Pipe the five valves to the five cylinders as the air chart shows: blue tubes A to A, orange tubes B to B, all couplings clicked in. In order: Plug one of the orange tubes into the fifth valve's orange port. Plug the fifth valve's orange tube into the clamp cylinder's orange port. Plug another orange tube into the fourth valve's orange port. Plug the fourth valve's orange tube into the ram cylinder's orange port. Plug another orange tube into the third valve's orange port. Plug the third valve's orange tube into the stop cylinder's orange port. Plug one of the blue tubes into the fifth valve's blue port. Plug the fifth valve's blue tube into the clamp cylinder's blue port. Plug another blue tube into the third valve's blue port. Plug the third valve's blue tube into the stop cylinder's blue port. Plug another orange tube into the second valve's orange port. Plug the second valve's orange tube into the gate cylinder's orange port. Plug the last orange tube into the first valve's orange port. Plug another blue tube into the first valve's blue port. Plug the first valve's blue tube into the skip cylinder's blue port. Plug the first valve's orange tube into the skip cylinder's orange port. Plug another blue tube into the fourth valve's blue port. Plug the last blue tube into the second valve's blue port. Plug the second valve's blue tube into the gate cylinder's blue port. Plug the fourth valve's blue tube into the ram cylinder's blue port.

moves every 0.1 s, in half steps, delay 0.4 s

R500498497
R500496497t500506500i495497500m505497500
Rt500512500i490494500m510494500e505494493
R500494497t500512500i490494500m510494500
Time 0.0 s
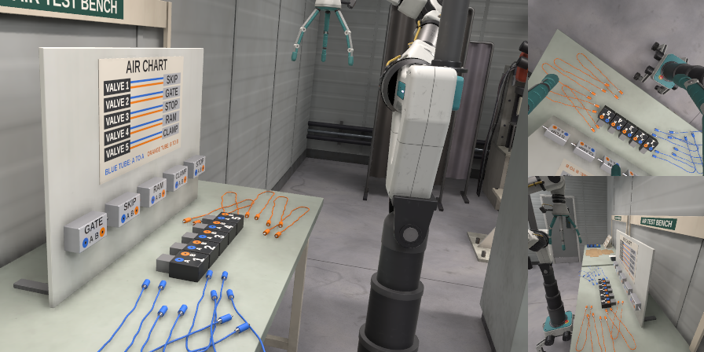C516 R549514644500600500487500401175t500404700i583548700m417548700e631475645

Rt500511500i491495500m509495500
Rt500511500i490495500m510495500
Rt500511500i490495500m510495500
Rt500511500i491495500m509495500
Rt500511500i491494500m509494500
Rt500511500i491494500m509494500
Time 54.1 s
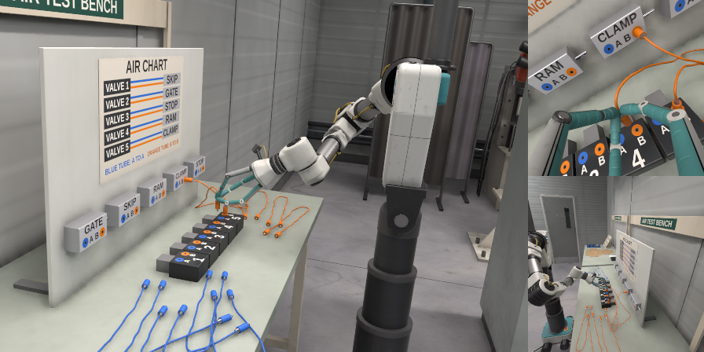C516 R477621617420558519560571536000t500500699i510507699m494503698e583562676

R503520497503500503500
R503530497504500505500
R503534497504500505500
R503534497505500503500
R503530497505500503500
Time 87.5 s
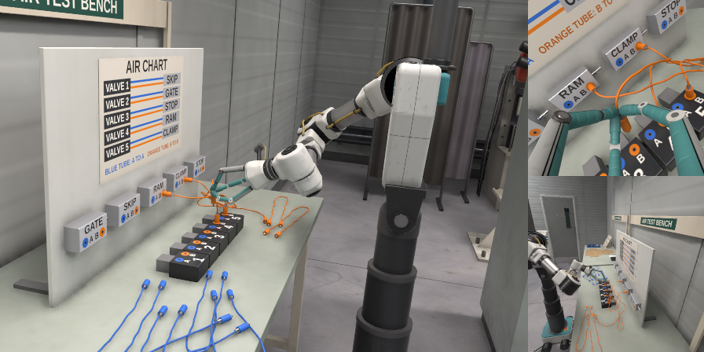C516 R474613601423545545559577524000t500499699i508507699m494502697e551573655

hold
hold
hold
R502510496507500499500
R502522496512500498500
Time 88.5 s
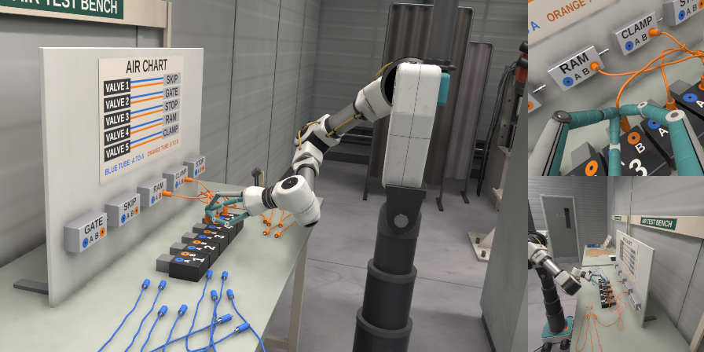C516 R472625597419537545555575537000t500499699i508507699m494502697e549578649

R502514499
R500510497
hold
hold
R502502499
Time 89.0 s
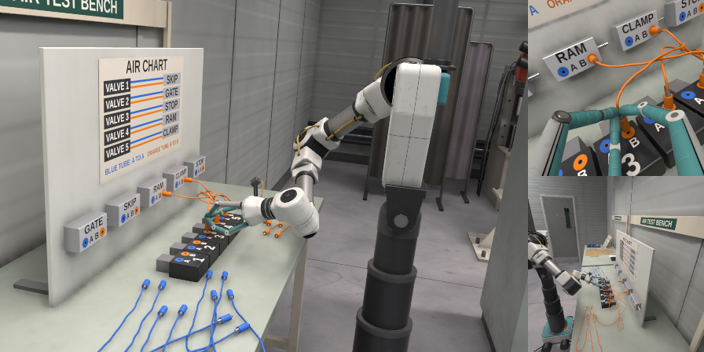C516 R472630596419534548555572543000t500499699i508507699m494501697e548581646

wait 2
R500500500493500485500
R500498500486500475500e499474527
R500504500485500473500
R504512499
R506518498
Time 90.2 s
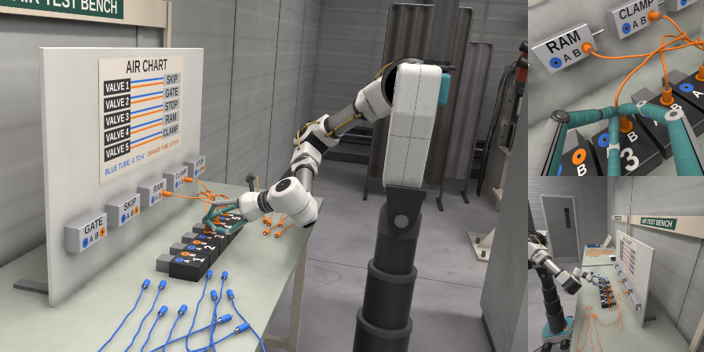C516 R472632596424546545563568538000t500497700i509505699m494500697e548579648

hold
R503502500
R503496500
R503492503
R503490503
R501490502
Rt500509497
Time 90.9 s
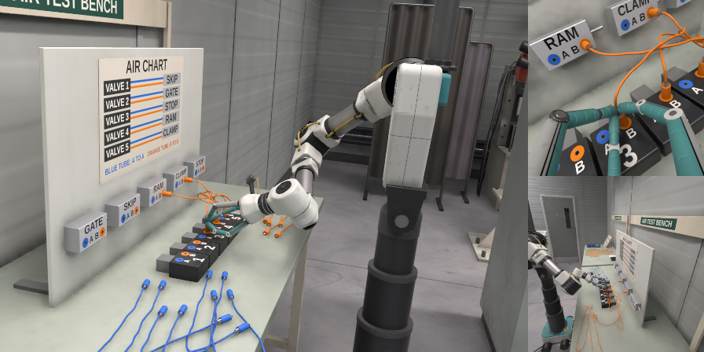C516 R473634596424546545563567538002t500496700i510504699m493501697e548579648

R502494499
hold
hold
Rt500505498i492494497m504500500
Rt500496499i499498498m499503500
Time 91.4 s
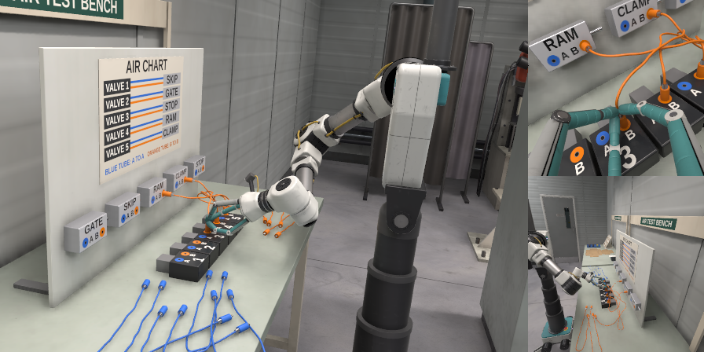C516 R473633597424547545564567538001t500498699i509506699m492503697e548578649

Rt500486500i506502500m494506502
Rt500483500i508503500m492507502
Rt500484501i509504501m492506502
Rt500494500i504502500m493506502
Rm493506502
Rm493507502
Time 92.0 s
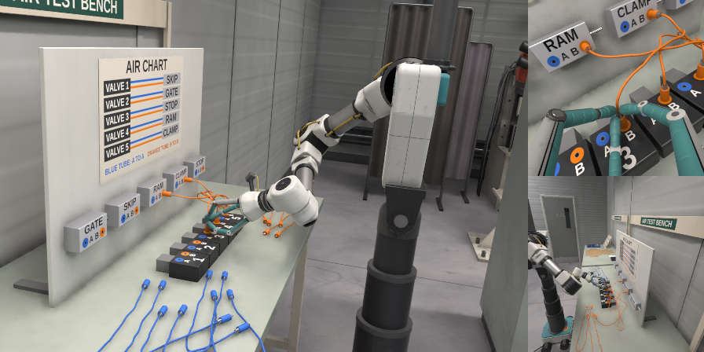C516 R473632597424547545564567538011t500490699i511507699m489505698e548578649

Rm492507502
Rm499501500
R508490494m502498499
R517478489m504497499
R531462487
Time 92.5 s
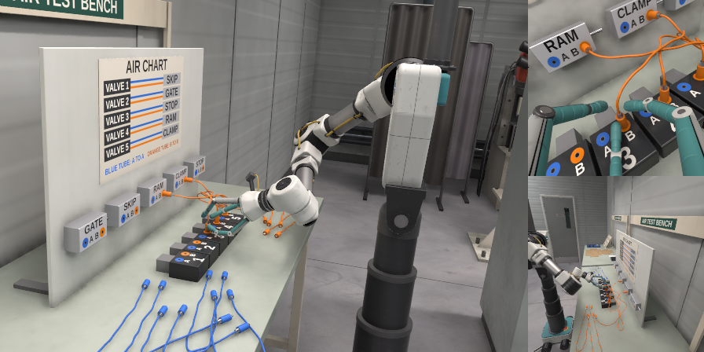C516 R473632597424547545564567538028t500480699i517510699m481512700e548578649

R545446485
R556434497497500497500
R561426513492500491500
R561426537484502482500
R556434560477502473500
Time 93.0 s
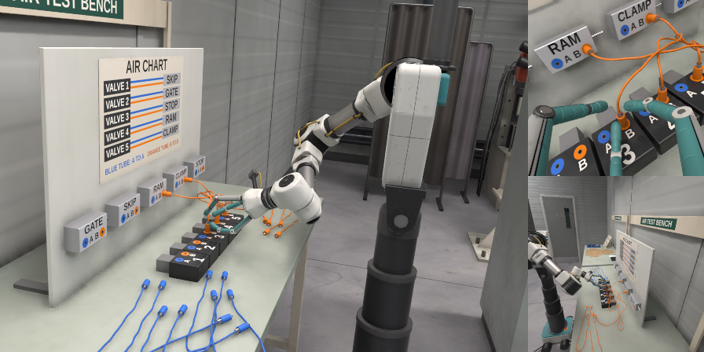C516 R475629596424547545564567538027t500480699i517510699m483510699e548578649

R546446563477502473500
R533464551482502479500
R520478533488502486500
R513488521491502489500
R510490515494500490500e538492523
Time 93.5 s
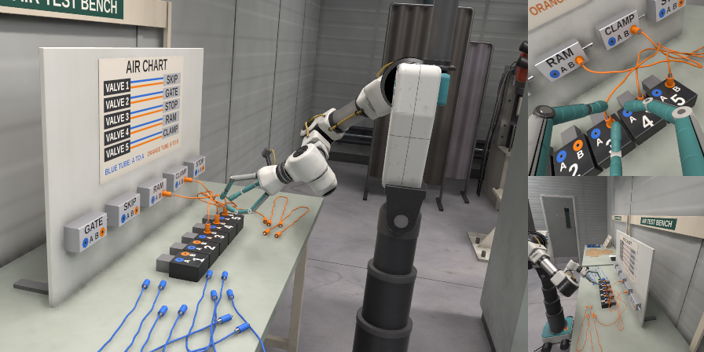C516 R487617601430558540571563532026t500480699i517510699m483510699e554573658

R510492515494500492500e548508519
R509490513494500492500e559528510
R503486500493496495500e573570487
R500486500493496495500e594608462
R509492516494500492500e617636437
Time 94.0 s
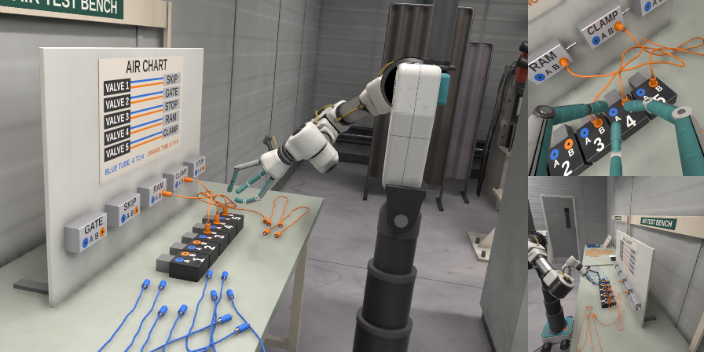C516 R491614608436569535577558526026t500480699i517510699m483510699e562566667

R513490531495502491500e630654405
R519492547494504490500e632658372
R520492551492504488500e615650342
R523494554491506487500e585626335
R524494553490506485500e551596344
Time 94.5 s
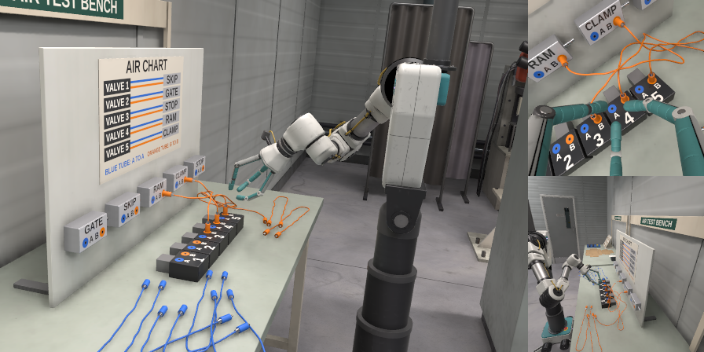C516 R492613609440574530580555524026t500480699i517510699m483510699e576581663

R528496563487504479500e517564378
R530496575481504474500e500514469
R533498588476502468500e499454582
R536496598473502465500e511412651
R540498603470502462500e519400658
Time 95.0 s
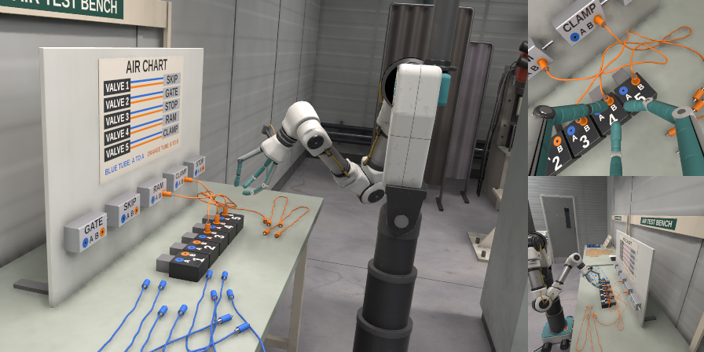C516 R496612618447581526585549519026t500480699i517510699m483510699e595608636

R540500603468504462500e525404631
R539506598468502462500e528408610
R538512597468502462500e532404602
R536522595469502463500e534400595
R535532591467502465500e530396588
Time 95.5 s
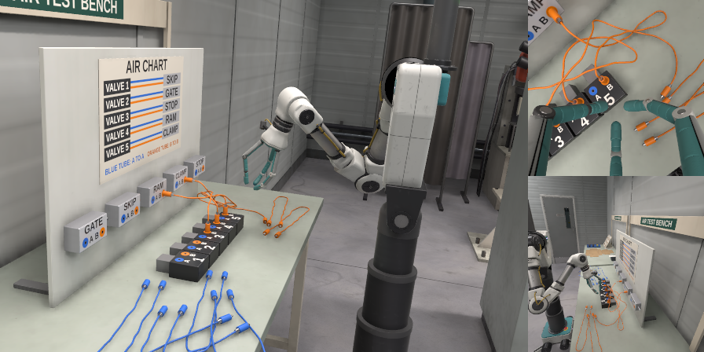C516 R503613636467594512594531511026t500480699i517510699m483510699e597602645

R530548582467502465500e520402575
R525564573466502463500e502412561
R517572554470502465500e484434543
R511574538475504471500e474454528
R506556519483502480500e478474514
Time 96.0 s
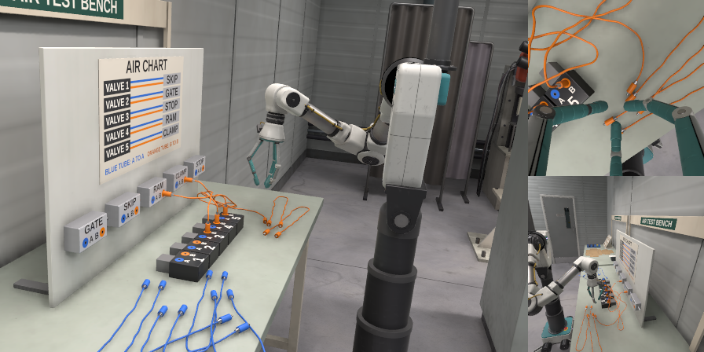C516 R512618654492599491600508506026t500480699i517510699m483510699e601583665

R504534507
hold
hold
hold
hold
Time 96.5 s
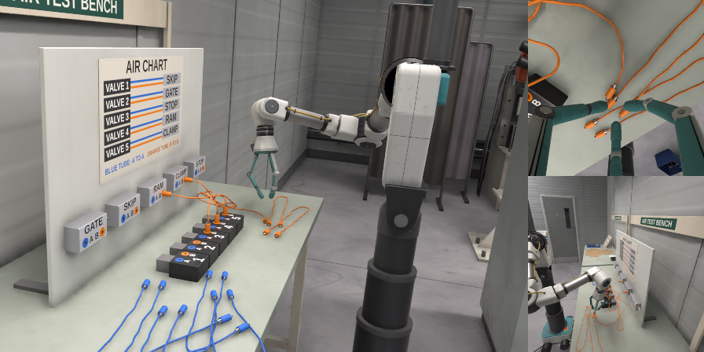C516 R516632662513595473599488505026t500480699i517510699m483510699e599571674

Re502480512
Re504454526
Re504430536
Re503420537
Re502422533
Re501424528
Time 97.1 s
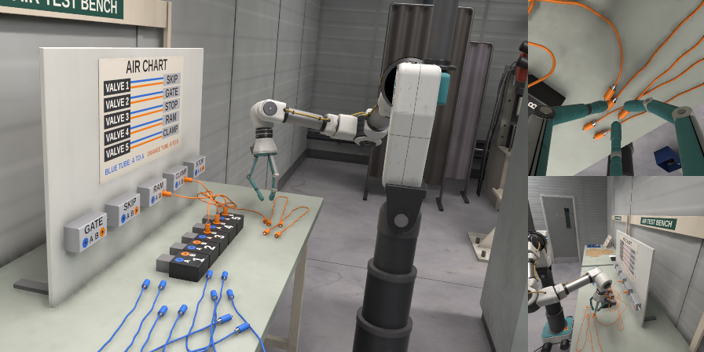C516 R516633662513595472599487505026t500480699i517510699m483510699e598570674

Re497432524
Re496438520
Re495446515
Re493448514
Re493452511
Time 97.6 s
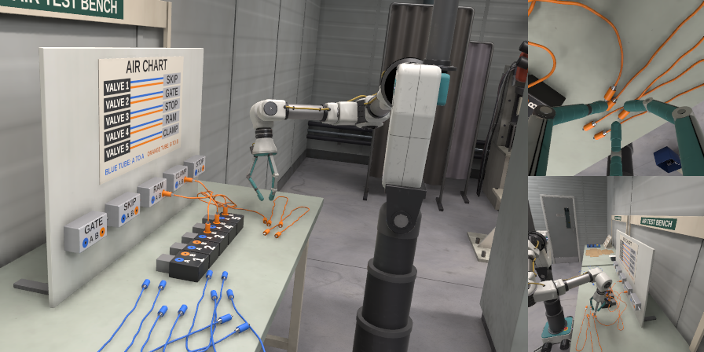C516 R516633662514595473599487505026t500480699i517510699m483510699e598556681

Re492456509
Re491460508
R502496499e492464506
Re494472505
hold
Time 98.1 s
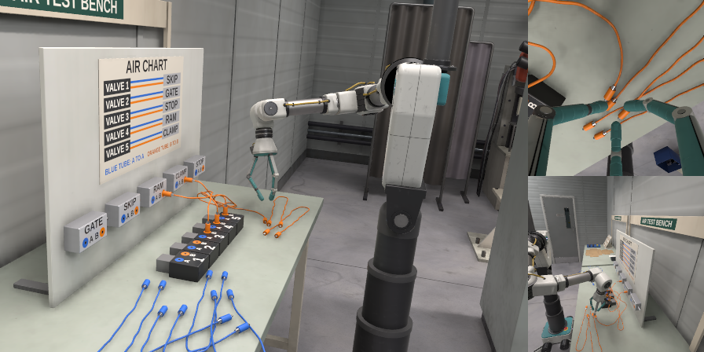C516 R516633662514595472599487505026t500480699i517510699m483510699e597545684

hold
hold
hold
hold
R499518496t500504500i497498500m503498500
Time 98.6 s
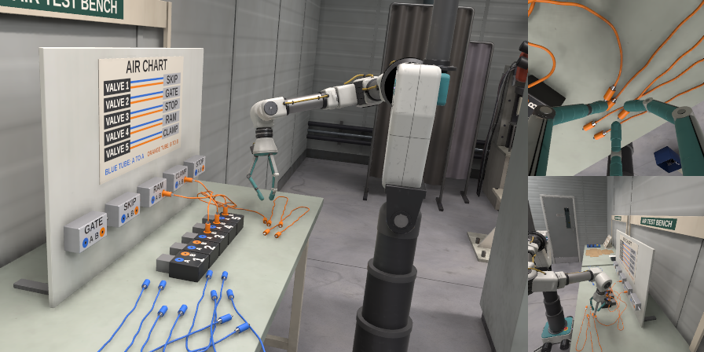C516 R516633662513595472599487505026t500480699i517510699m483510699e595538685

R498538494t500509497i489494496m511494496
R498556494t500501500i499499500m501499500
R496560495t500507498i491495497m508495497
R497560497502498499500t500517494i480489491m520488491
R500560497t500501500i498499500m502499500
R500552497t500492503i509506504m491505504
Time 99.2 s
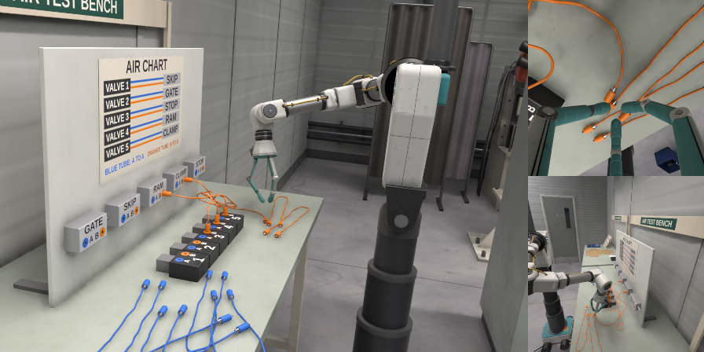C516 R516636662513595472599487505013t500486698i511506697m490506697e594539685

R500542497i509506504m491506504
R502526496
hold
hold
hold
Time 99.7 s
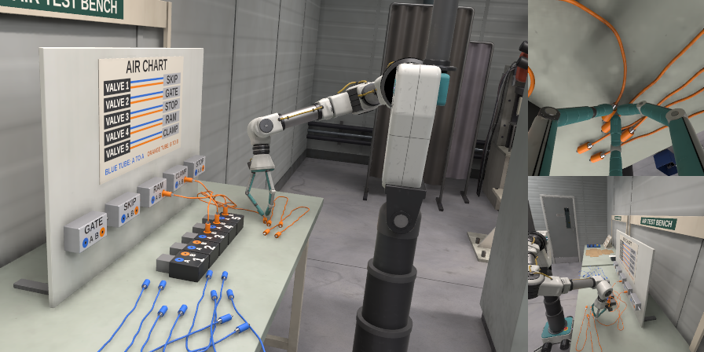C516 R515648662515595472599486506012t500486699i510506698m490506698e591544684

hold
R502500499t500504500i496498500m499500500
hold
R502502499t500504500i496498500
Rt500504500i497498500
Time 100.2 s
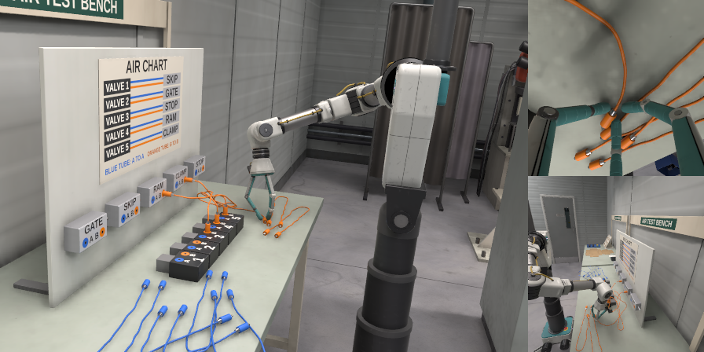C516 R515650662514595473599487506019t500484699i513508699m487508699e590546683

Rt500499500i497498500
R503502497t500499500i496497500
hold
Ri496497500
Ri496497500
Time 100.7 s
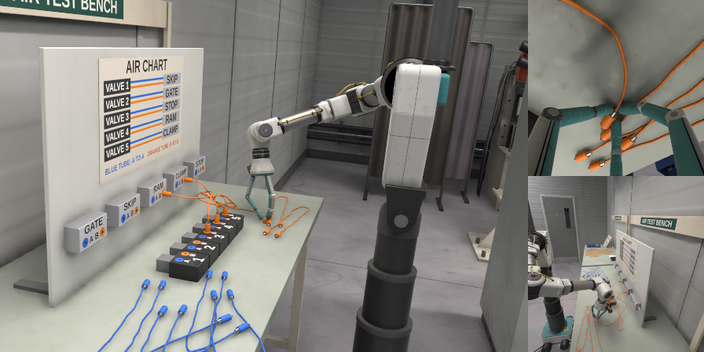C516 R515651662514595473599487505013t500489699i509506699m485509699e590546683

R502500496i496497500
R502496496i495496499
R502490496i495496499
R502480496i498498499m501499500
R502468499t500508498i490494495m510494497
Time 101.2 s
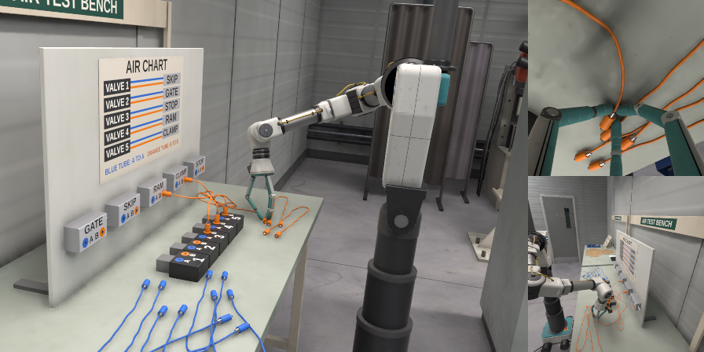C516 R515651662514595473599487505011t500488699i505504700m485509699e590546683

R502448499t500514495i483490491m517490493
R502432499t500508497i490494495m508495497
R500418497t500506498i491494496
R500416497t500508498i490493496m501498500
R503436497
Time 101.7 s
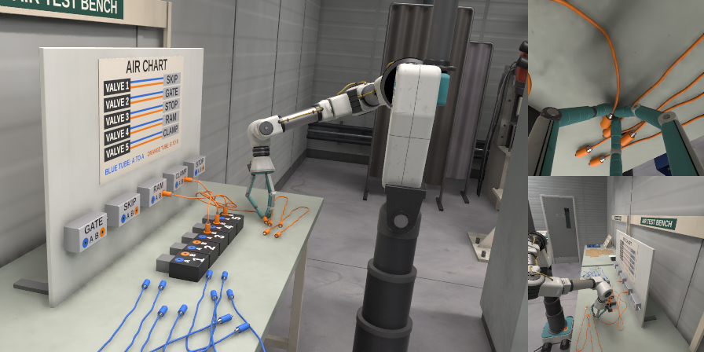C516 R515648661514595473599487506004t500489699i501502699m490506698e591545684

Rt500507498i491494496m501499500
Ri491493496m502498500
hold
hold
R500478500498508501500t500507498i490493496
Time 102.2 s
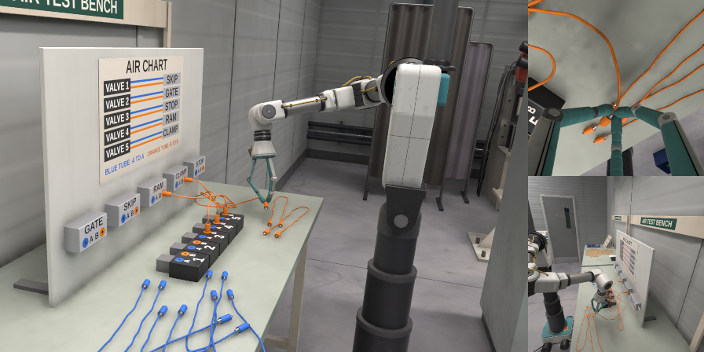C516 R515634662514595473599487505001t500490699i501502700m494504697e594540685

R498458501498518504500
R494442505498532507500
R491438508499542508500t500508498
R485440513498548510500
R480442514498550510500t500508497
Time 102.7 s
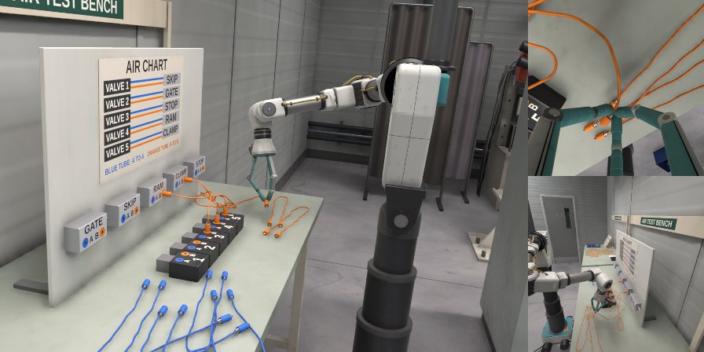C516 R515633662514595472599487504001t500489699i501502700m494504697e594540685

R476444518496550511500t500508497i489492495m503497499
R473448518498550510500
R470450520496552511500
R468454522498552510500
R467456523498552510500
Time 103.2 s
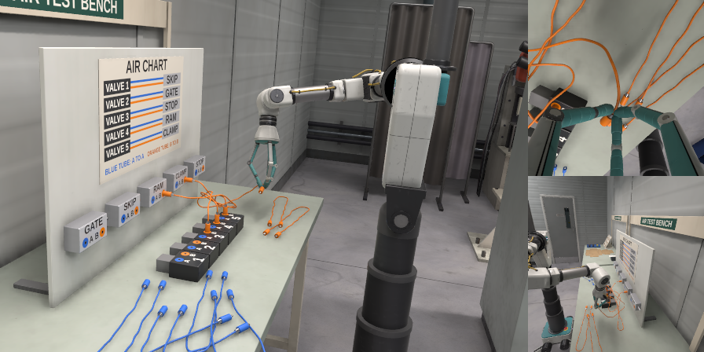C516 R511621664500595469597492476001t500490700i501502700m494505697e601534686

R465458524498550510500
R463460524499550511500
R461464525498550513500
R458468525498552513500
R458470525498552513500
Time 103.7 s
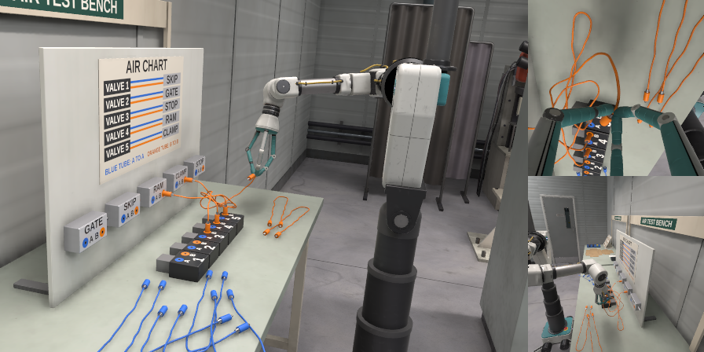C516 R504613669483594471583498444000t500490700i501502700m494504698e607530686

R457474526498552510500
R457478526498550510500
R454482526498550510500
R452486527499550511500
R455496530499552511500
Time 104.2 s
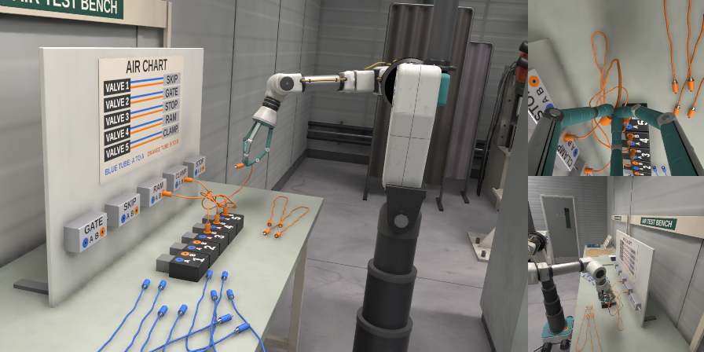C516 R495606675467592478559502419000t500490700i501502700m494504698e610528686

R459506529499552511500
R480524523499552511500
R499538511499552511500
R514550501499550511500
R515554495499550511500
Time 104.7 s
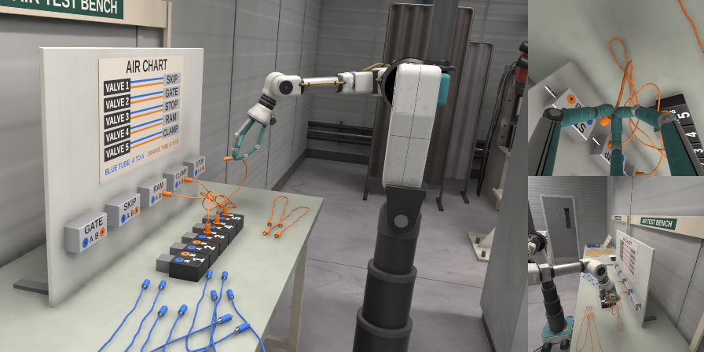C516 R485604682456589490528503404001t500490700i501502700m494504698e609529686

R498550494498544510500
R479546497498538510500
R464534501e463528500
R460526505
R469512503
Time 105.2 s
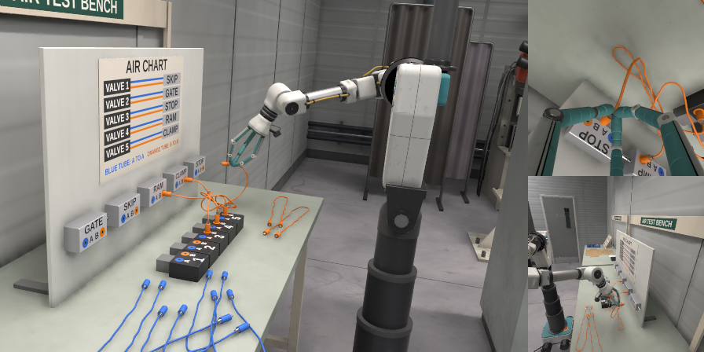C516 R484612685449586506494503400001t500490700i501502700m494504698e610530686

hold
R494500500500502500500
hold
hold
hold
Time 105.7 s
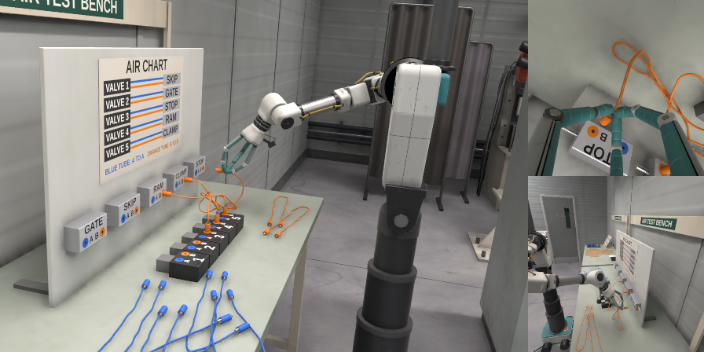C516 R477618686447584512480501402001t500490700i501502700m494504698e605535686

R492496499501500502500
R483496501
R473496505503498503500
R470496508
R470496508501498504500
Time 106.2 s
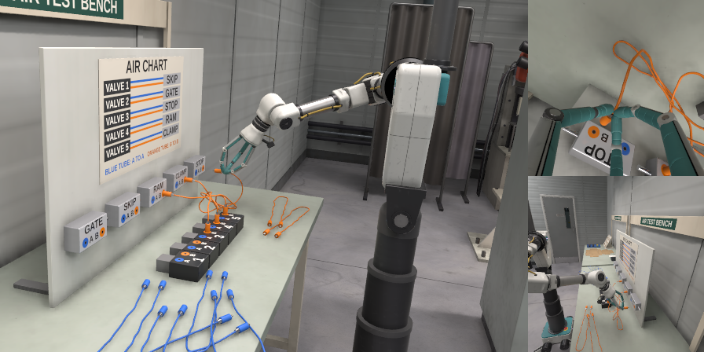C516 R477619687447584512479501402001t500490700i501502700m494504698e604536686

R473496505
R477496504
R481496503
R483498501
R486498502
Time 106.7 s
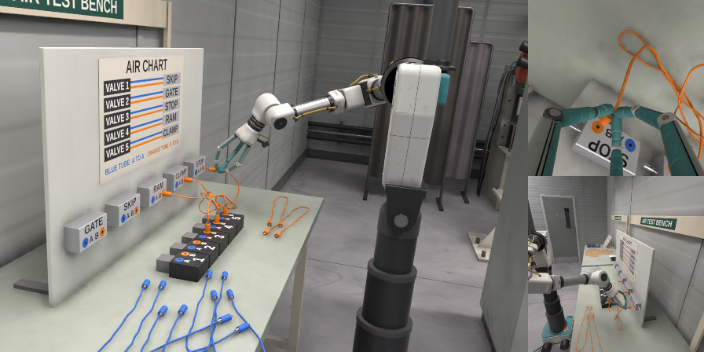C516 R471618688446583512481502402001t500490700i501502700m494504698e600538686

hold
R494496500
hold
R497496497
hold
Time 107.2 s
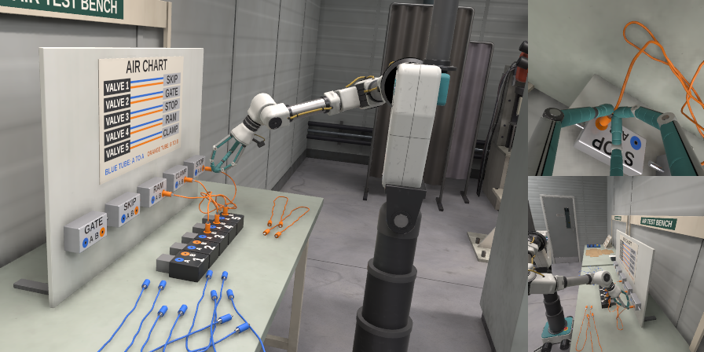C516 R467618689445583512481502402001t500490700i501502700m494505698e597540685

hold
R495494497500500497500
R492494499499500493500
R486492499
R482492500
R477492501
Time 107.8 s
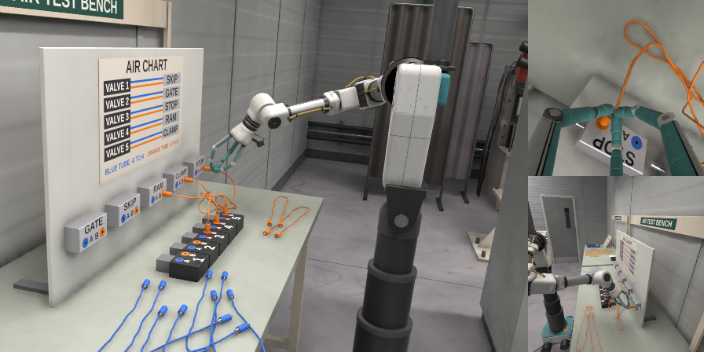C516 R467618689445583512481502402001t500490700i501502700m494505698e597540685

R476490502
hold
hold
hold
R496494498
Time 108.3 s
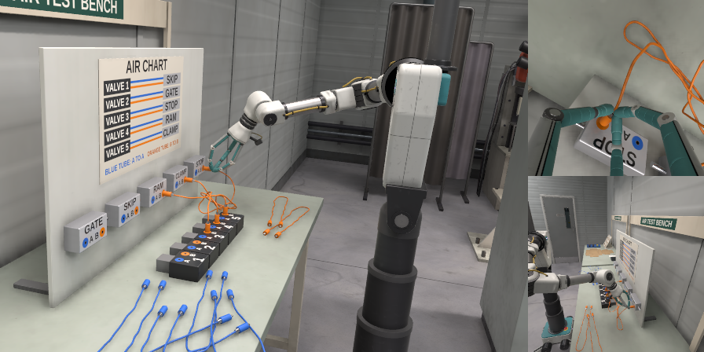C516 R466618690449585512480502402001t500490700i501502700m494505698e594541685

R505496496
R509498495
R512498495
hold
R509498495
